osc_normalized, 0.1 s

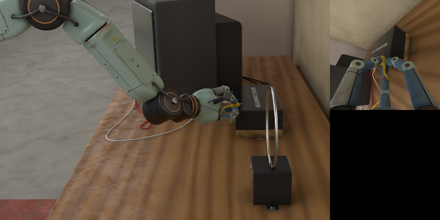R 742 180 97, 70 66 -28, -20 -19 -96, 7, tips 0 -15 146, 8 5 146, -8 5 146. Base. Camera 659 -1069 569, -8 93 -35, 100 6 -6

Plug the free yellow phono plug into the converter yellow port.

[0.000, 0.000, 0.000, 0.000, 0.000, 0.000, 1.00, 0.000, 0.007, -0.006, -0.006, 0.000, -0.006, 0.009, -0.007, -0.007, 0.000, 0.000, 0.000]
